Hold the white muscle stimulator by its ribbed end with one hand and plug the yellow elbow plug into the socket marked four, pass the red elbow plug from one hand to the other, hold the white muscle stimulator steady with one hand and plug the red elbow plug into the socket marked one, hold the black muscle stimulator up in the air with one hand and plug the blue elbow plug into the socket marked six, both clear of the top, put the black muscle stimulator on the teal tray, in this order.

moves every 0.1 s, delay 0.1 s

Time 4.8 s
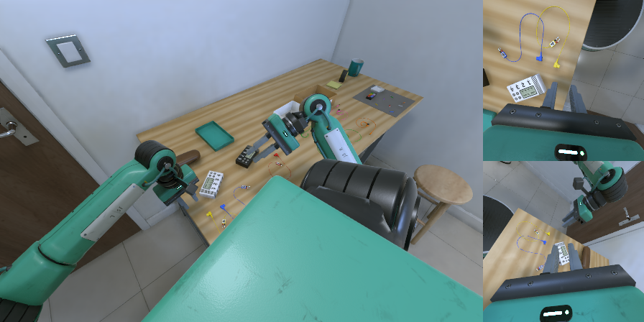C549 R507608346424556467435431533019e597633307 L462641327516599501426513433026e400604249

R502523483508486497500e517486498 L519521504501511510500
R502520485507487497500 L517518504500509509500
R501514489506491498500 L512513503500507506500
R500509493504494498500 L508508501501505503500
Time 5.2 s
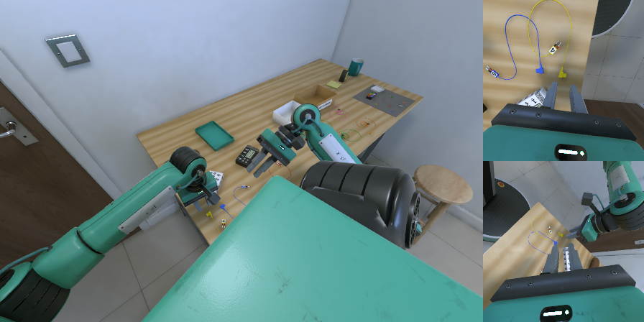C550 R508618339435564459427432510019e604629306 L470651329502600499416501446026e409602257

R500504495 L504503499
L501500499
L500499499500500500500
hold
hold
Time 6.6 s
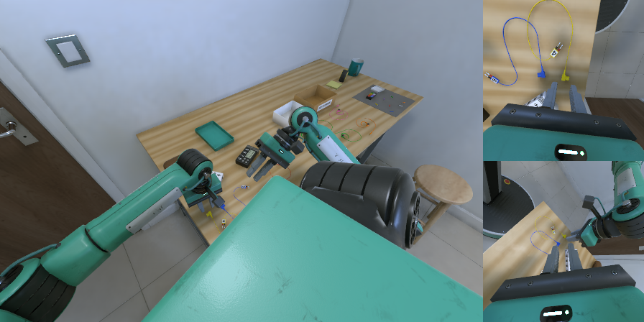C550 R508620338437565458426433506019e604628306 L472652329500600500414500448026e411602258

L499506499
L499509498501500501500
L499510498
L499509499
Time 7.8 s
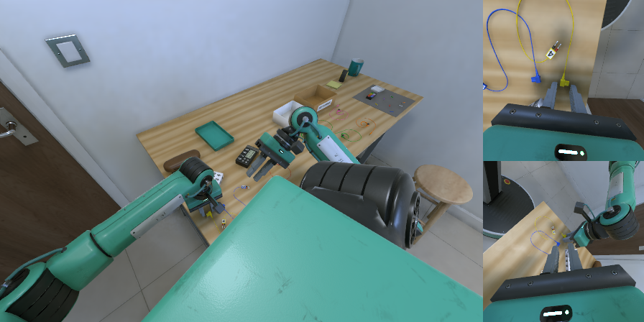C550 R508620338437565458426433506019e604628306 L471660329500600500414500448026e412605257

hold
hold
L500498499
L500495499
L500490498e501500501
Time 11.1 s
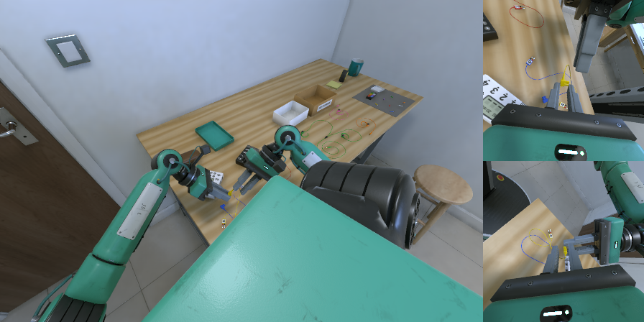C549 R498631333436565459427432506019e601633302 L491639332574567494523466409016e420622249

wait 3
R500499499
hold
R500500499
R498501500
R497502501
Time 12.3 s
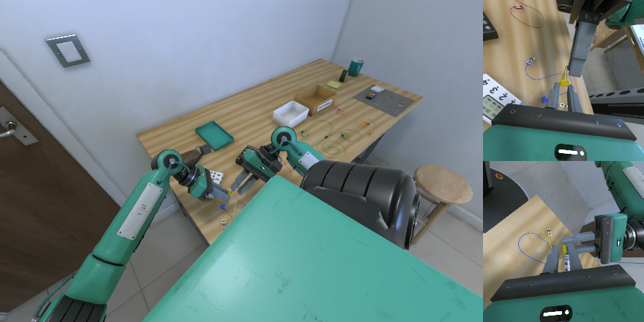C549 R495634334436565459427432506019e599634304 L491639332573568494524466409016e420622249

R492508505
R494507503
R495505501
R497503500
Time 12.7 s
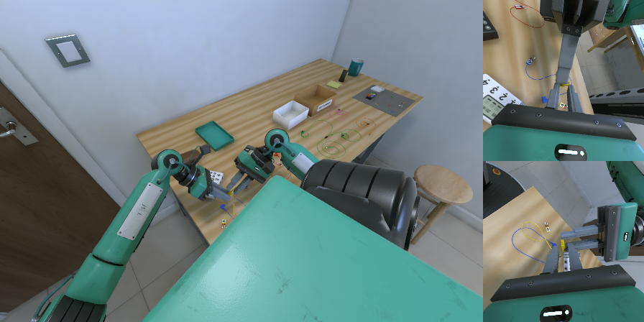C550 R492638337436566460426433506019e597635306 L491639332573568494524466409016e420622249

R498501499
R499500499
R499500499
R500499498500500500481
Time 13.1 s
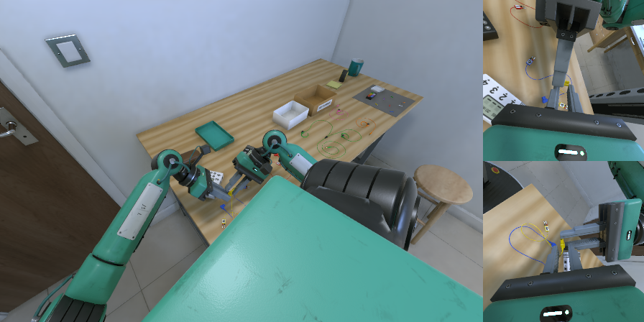C549 R491639337436566460426433506019e596635306 L491639332573568494524466409016e420622249

R500499498
hold
R500499499
hold
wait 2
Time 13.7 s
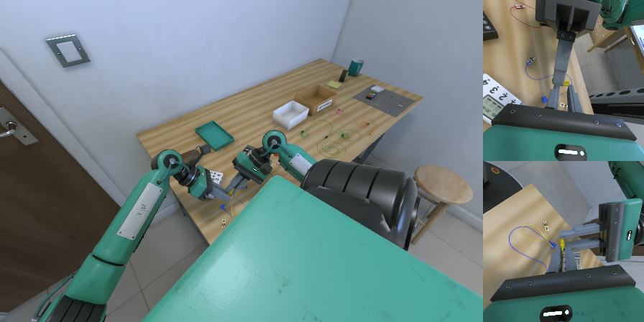C549 R490639337436566460426433506007e596635306 L491639332573568494524466409016e420622249

hold
L500499499500500500511
hold
hold
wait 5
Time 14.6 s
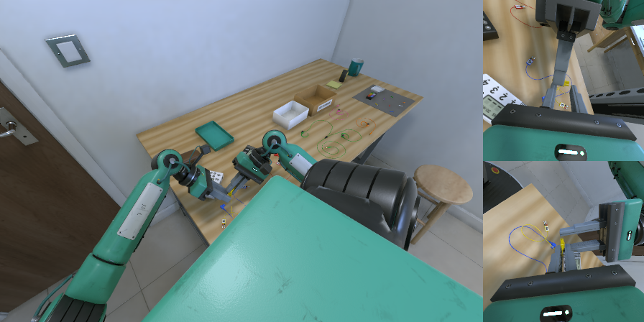C549 R490639337436566460426433506007e596635306 L491639332573568494524466409027e420622249

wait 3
L497498498
L493496498
R500499500500502499500 L488495498500499500500
R500500502499505498500 L485494498501497501540
R499500503498509496500 L485496499501494502540
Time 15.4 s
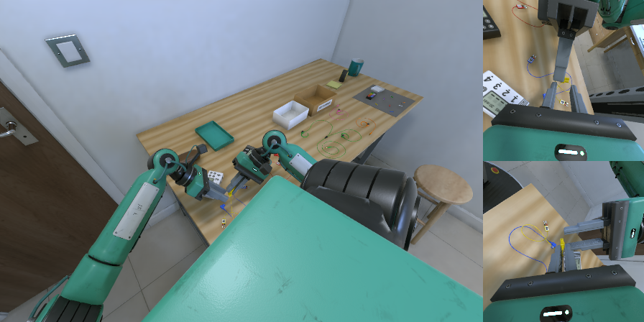C550 R490639337436566461426433508007e596635306 L487638332573568494524466409027e419621248

R499500505498512494500 L487499500501491504540
R499501507498514493500 L490501502502487505522
R499502508497515492500e496503500 L492503503503484506500
R499501508496516492500 L492504503502483506500e495508487
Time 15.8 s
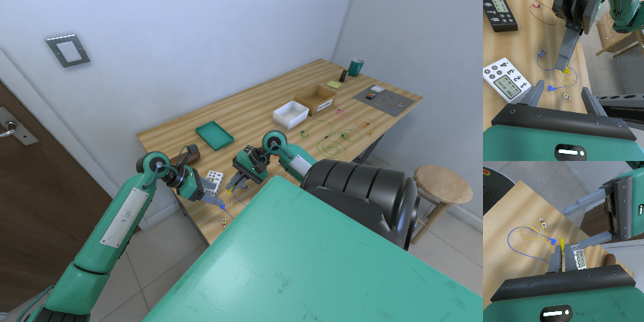C549 R490640340436571470423440523007e596635306 L482638333570572506539469413076e414622244

R499501508497516492500 L491504503502483506500
R500502508497516491500 L492504503503483506500
R500501508497516491500 L492504503503484506500
R499501508497516492500 L492504503502484506500
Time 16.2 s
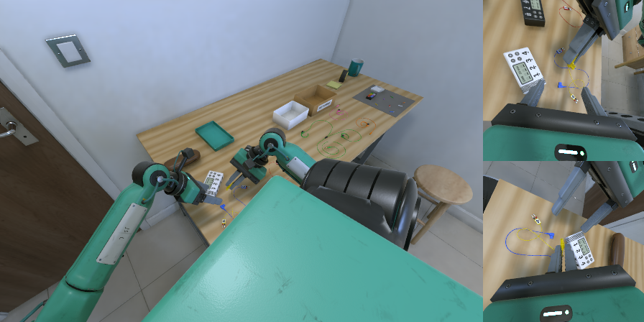C549 R490641345440577481425452545007e594636307 L478640335558577526563477426076e411626238

R500501508497516492500e491504506 L491504502502483507500
R500501507497516492500 L491504502503483507500
R500501507497516492500 L491504502503484506500
R500501507497516492500 L490504502502483506500e505507496
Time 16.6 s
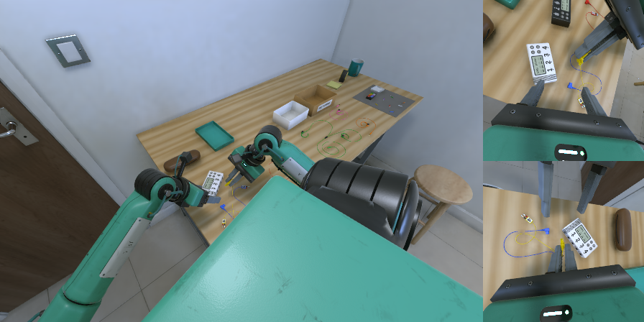C549 R489642348446584491433464565007e591638310 L474642336542581542582487444076e410628235

R500501507496516492500 L490504502502483506500e507507497
R500501507496516492500e491499516 L492505502502485506500e507506498
R501501507497515491500e499490523 L494507503502487505500
R501501507497515491500e501487526 L496510505501491504500
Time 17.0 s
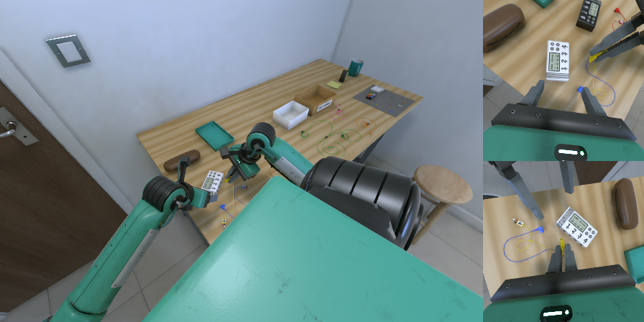C549 R489643352456590499448476582007e587638315 L470645338523582553594496466076e412630233

R500501507497516492500e502483528 L498513506501494503500
R500501506496516492500e504478532 L500512505
R501500506496516492500e504475533 L501507503
R501500506497516492500e502475533 L501503501
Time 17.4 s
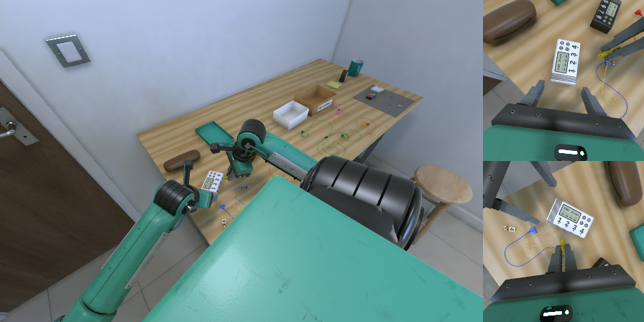C549 R489644356469595503467486593007e588630328 L469650341514582556597501475076e415632233

R500501505497515492500e499475531
R501500505496516492500e496475530
R501500506496516492500e494475528
R500500505496516492500e492477526
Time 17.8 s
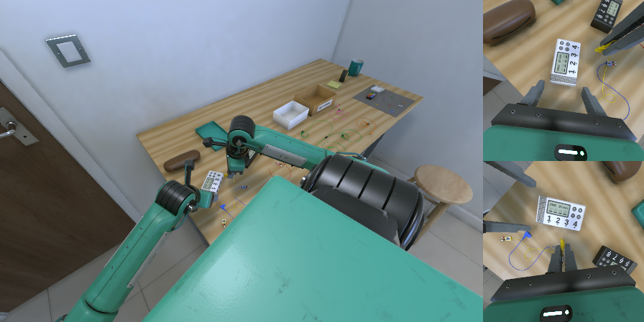C549 R490645359483598504490494599007e587619342 L469651341514582556597501475076e416632233

R500500505497515492500e491480524
R500503505497514493500e490485518
R500506504497513494500e491490513
R500509502498509495500e493492510 L500499499
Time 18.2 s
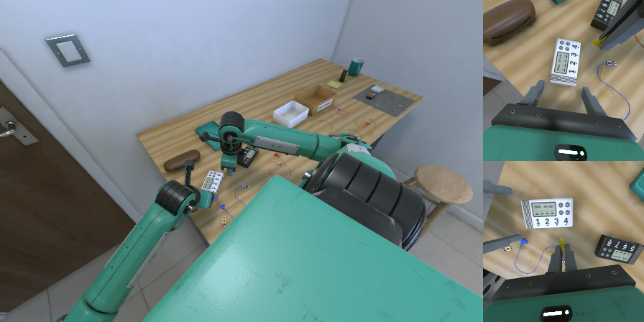C550 R490646362495600502514499599007e583610352 L469651341514582556597501475076e416632233

R499512501499505497500e495493507
R498512500500503499500e497497503
R499509499500501500500
R500504499
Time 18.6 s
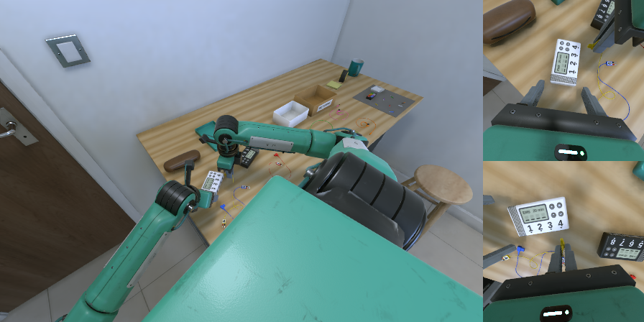C550 R490651363501600500524500597007e581607355 L469651341514582556597501475076e416632233

hold
hold
R500499499 L500500500
R500501499 L500502501
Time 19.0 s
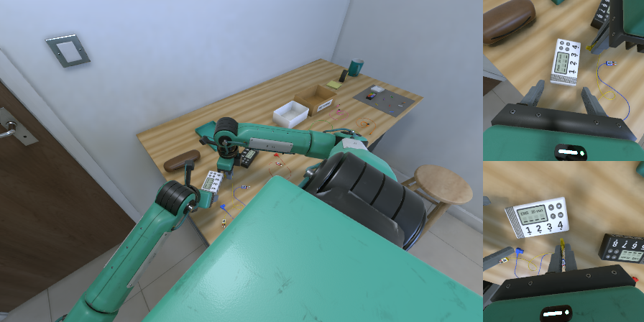C550 R489653363501600500524500597007e581608355 L469651341514582556597501475076e416632233

R500503499 L501505503
R499504499501500500500 L501507505501499500500
R499504499 L501507505
R500505499501501500500 L502508505
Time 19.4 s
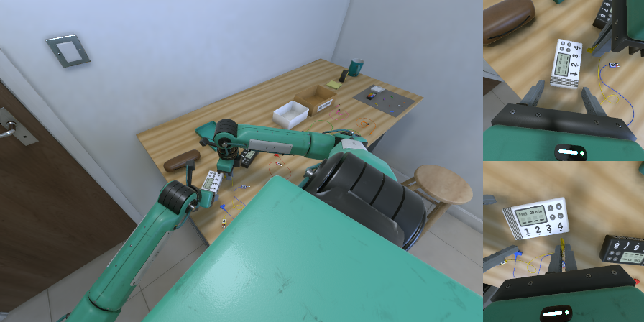C550 R489654363501600500524500597007e581608354 L469654344513582556597501476076e417633234

R500505499 L502508505
R499505499 L502506504
R499504500501500500500 L501505502
R498502500 L501503501500500500460
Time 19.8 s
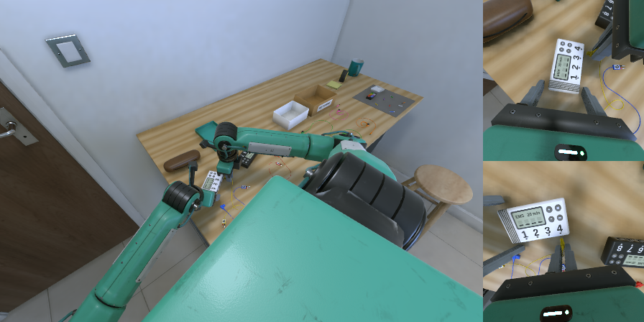C550 R489657364501600501524499597007e581609354 L470657346513582556597501476076e418633235

R498500499 L501500500500500500460
R498500499 L500499499500500500460
R498500500 L500499499500500500490
L500499499500500500490
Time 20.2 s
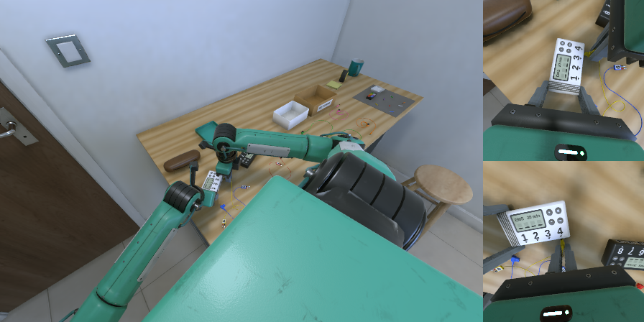C550 R488658364501600501524498597007e580610354 L470658347513582556597501476059e419633235

L500499499500500500490
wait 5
R499499499500501501500
R498499500
R497498500
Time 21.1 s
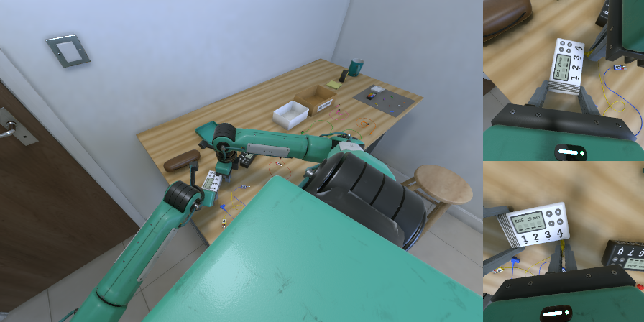C550 R487658364500600501525499597007e580610354 L470658347513582556597501476059e419633235

R497498500
R497499499
R497499499
R497499499
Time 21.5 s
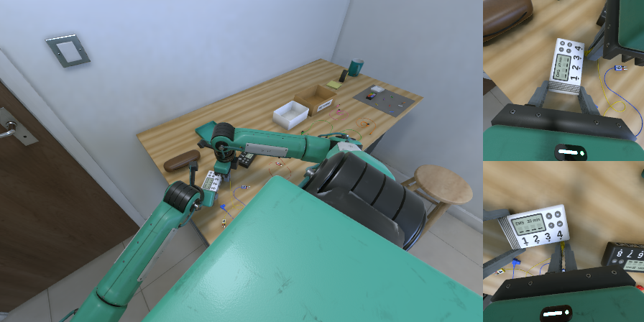C550 R486658365500600501525499597007e579611354 L469658347513582556597501477059e419633235

hold
R498499499
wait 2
R498498499501500501500 L503499498500502499500
R497498499 L503499498500503499500
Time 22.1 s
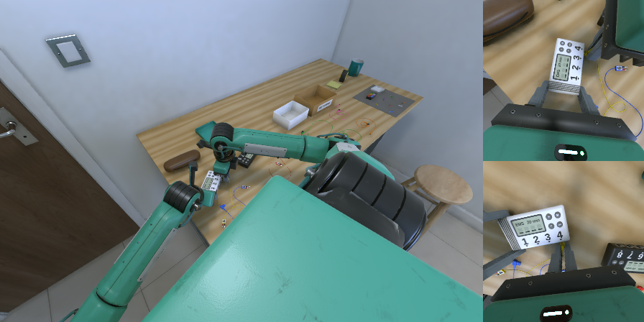C550 R486658365500600501525499597007e578612354 L469658347512582556597501477059e419633235

R496498500 L504499498500504499500
R496498500500500502500 L505499498500505499500
R496499500 L506499497500506499500
R495499500 L507499497500507499500
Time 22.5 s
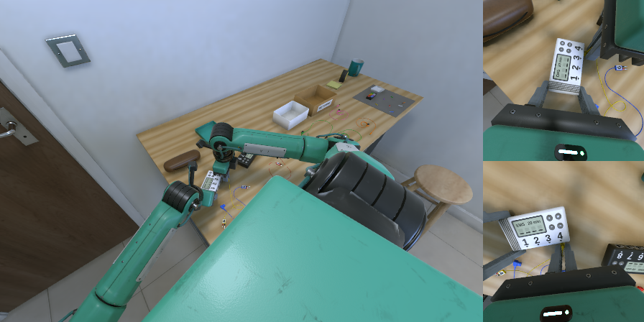C550 R485658365500600501525499597007e577612354 L469658347514582556597500476059e419633235

R495498501501500502500 L508499497500508499500
R494498501 L509499497500508498500
L508499497500507498500
R495498500 L509499496
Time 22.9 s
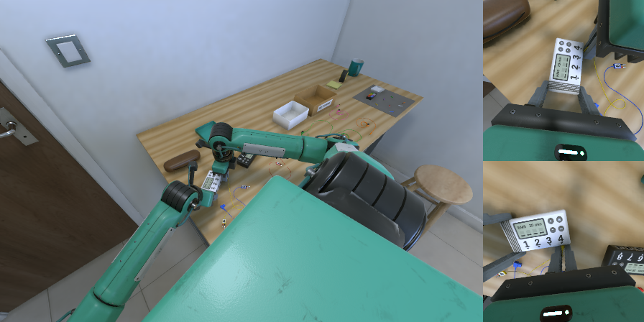C550 R485658365500600501525499597007e577612354 L469658347515582556596500473060e418632235

L508499497500506499500
R497498500 L507499497500504499500
R499498499 L506499498500502499500
R500498499501500501500 L504499498500500500500
R501498498 L502499499500499500500
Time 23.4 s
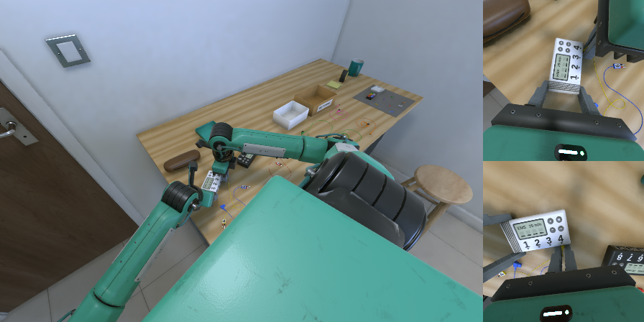C550 R485658365500600502525499597007e577612354 L470658346515581556596500474059e418633235

R502498498500500500500 L500499499500498500500
L499499499
hold
hold
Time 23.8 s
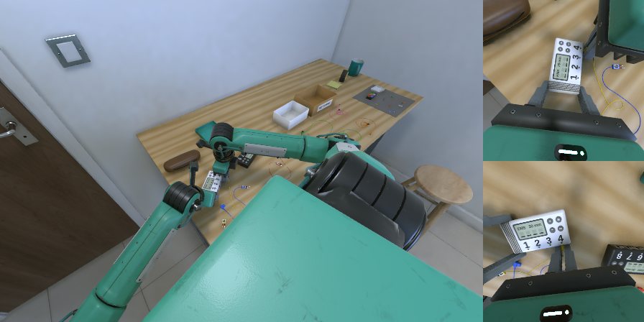C550 R485658365499600502525498597007e578612354 L470658346515581556597500475059e419633235

R500499498500500500510
R499499498500500500508 L498500500500499501510
hold
hold
hold
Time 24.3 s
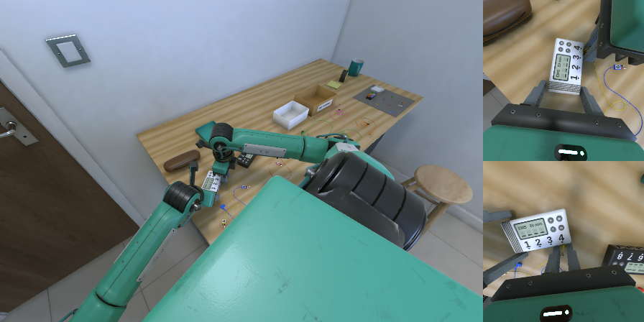C550 R485658365499600502525498597015e577612354 L470658347513582556597501476069e419633235

L500498498
R501496499 L500496497
R501493499 L499493495
R501488499 L498486491
R502483498 L497480488
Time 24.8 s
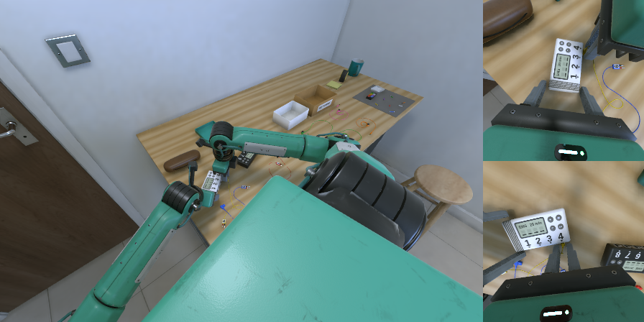C550 R485656365500600502525498597015e578611354 L469656345513582556597501476069e418633235

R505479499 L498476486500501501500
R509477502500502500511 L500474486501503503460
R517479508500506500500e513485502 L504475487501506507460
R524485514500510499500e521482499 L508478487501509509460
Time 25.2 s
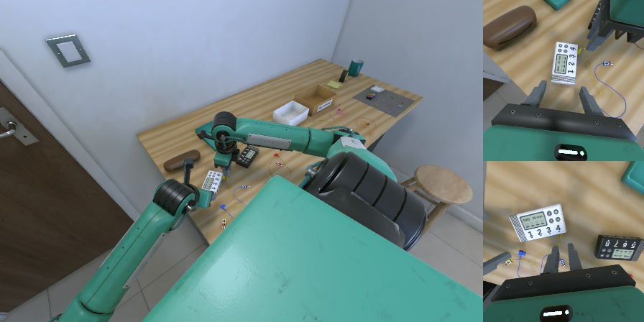C550 R488647366499600502528498596026e580607356 L469646340512581557596504473057e414631234

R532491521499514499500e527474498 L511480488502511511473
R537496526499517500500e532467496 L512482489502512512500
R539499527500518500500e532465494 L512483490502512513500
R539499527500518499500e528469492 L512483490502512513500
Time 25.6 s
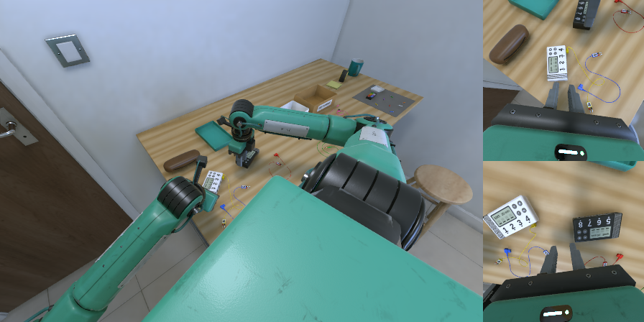C550 R503644377500600501549499587026e592595355 L474637335507582557588522457019e410625238

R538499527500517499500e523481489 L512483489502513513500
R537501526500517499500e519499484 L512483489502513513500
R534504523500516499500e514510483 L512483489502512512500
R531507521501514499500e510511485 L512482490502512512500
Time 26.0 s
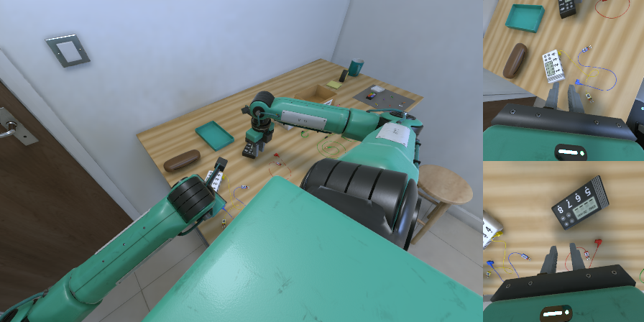C550 R519645389500600500570500571026e603587350 L479630330502581559571540443019e408618244

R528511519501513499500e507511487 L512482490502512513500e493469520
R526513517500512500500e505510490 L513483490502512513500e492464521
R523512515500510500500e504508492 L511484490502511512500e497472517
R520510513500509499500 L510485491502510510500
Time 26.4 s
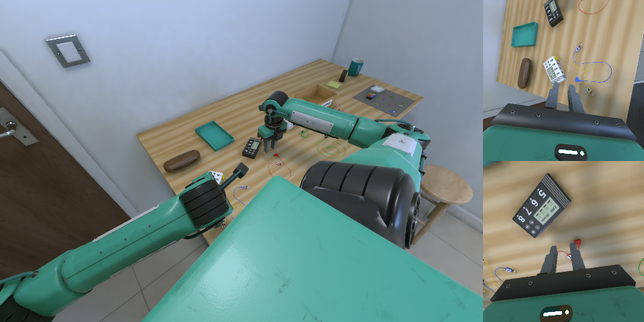C550 R531650398500600500583500556026e607592343 L484623326497579561550554433019e405605252

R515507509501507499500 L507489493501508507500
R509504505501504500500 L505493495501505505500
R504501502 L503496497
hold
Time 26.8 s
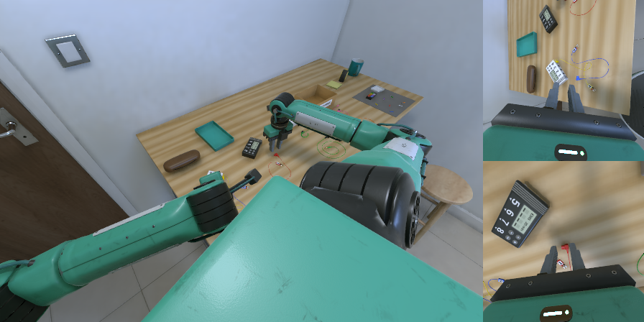C550 R537653402500600500588500548026e608594341 L487619324495577563537560429019e405599256

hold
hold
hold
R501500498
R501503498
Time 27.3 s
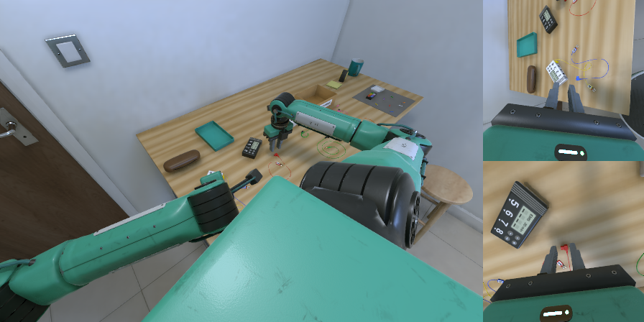C550 R537653402501600500587499548026e608594341 L487619324495577563537560429019e406598257

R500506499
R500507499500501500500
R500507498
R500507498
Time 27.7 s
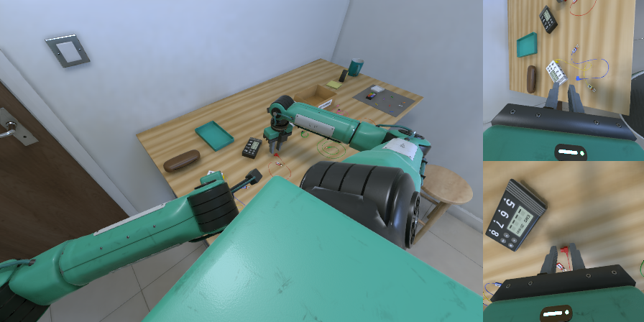C550 R537657402501600500588499548026e607595341 L487619324495577563538560429019e406598257

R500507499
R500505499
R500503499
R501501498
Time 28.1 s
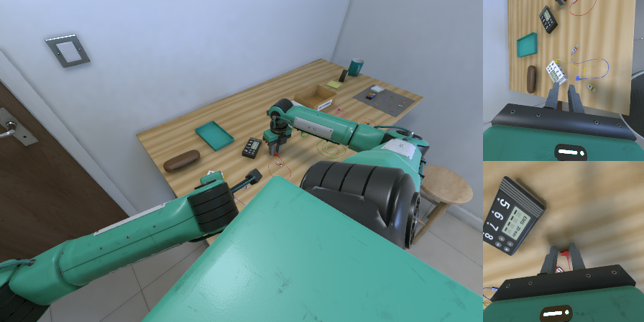C550 R537660402501600500588499548026e607596341 L487619324495577563538560429019e406598257

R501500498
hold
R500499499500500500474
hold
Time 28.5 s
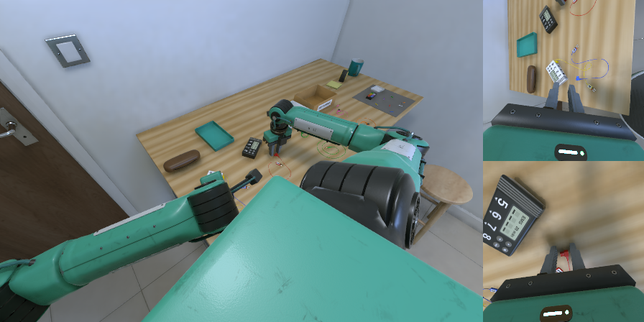C550 R537660402501600500588499548026e607596341 L487619324495577563538560429019e406598257

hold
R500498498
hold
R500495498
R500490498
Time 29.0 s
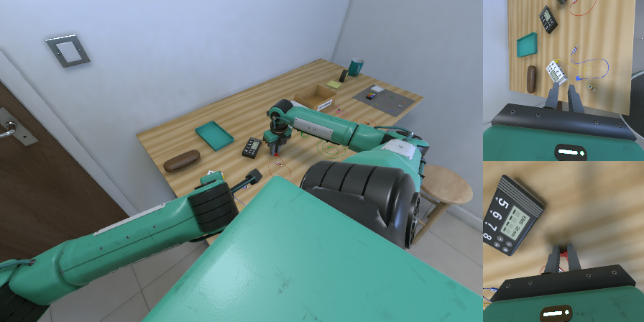C550 R537660402501600500588499548016e607596341 L487619324495577563538560429019e406598257

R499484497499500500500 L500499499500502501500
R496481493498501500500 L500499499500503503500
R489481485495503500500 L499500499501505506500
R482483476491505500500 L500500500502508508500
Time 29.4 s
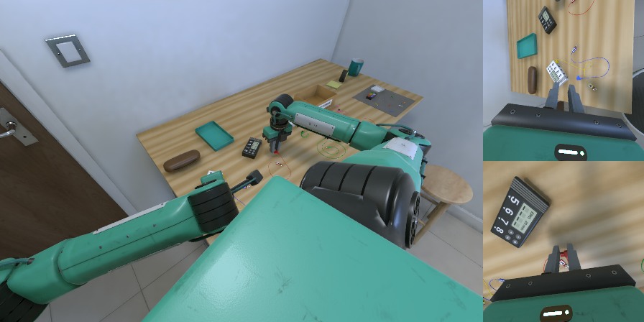C550 R535654400500600497589501547016e607595341 L487619324495577563533561428019e405598257

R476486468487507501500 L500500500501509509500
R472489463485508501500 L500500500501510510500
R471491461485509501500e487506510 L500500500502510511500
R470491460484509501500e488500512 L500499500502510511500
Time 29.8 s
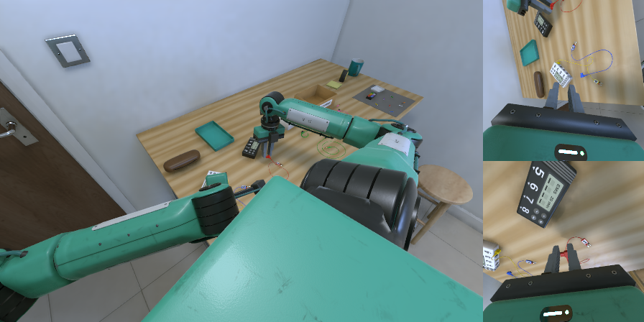C550 R525648386499598478593509535016e604593345 L487620325493575566513566426019e404592259

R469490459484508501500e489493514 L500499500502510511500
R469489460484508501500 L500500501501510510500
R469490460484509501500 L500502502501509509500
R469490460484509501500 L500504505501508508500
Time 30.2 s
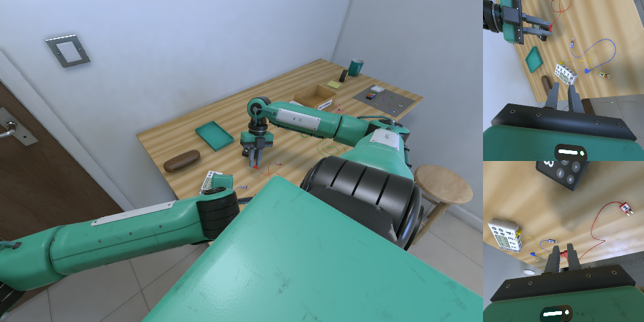C550 R511645368494590456597516520016e599594350 L487620326491572569490568427019e403585261

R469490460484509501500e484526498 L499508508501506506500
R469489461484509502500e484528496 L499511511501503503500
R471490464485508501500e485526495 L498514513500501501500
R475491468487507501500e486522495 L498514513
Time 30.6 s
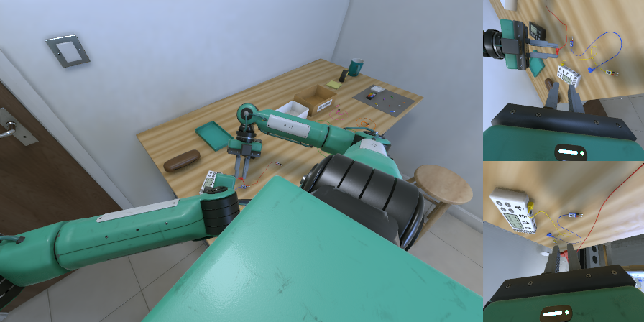C550 R498640351486577437598520502016e592604350 L487625331490571570480568429019e404583262

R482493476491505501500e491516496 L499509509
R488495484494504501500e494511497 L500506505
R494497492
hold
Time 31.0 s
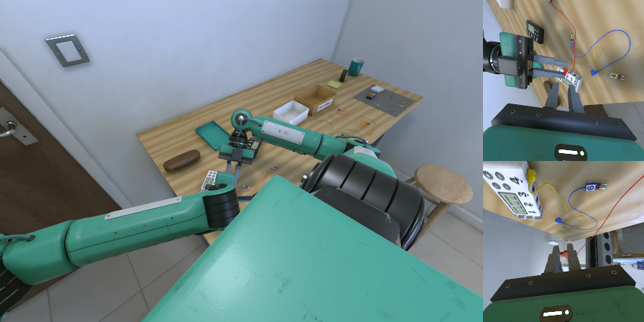C550 R490638342480568429598521493016e588611348 L486629335490571570480567429019e405584262

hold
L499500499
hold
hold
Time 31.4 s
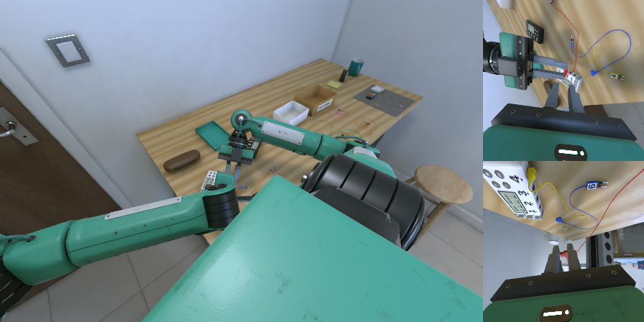C550 R490638342480568429597521492016e588611348 L486629335490571570480567429019e405585262

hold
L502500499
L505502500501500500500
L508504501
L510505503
